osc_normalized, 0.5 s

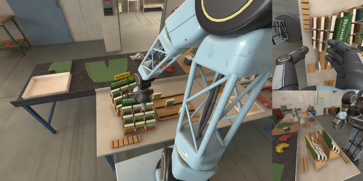R 483 10 403, 12 0 -99, 99 -8 12, 59, tips 0 -42 176, 30 40 178, 0 40 178, -30 40 178. Base. Camera 17 181 1068, 66 -19 -73, -28 -96 0

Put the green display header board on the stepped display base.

done
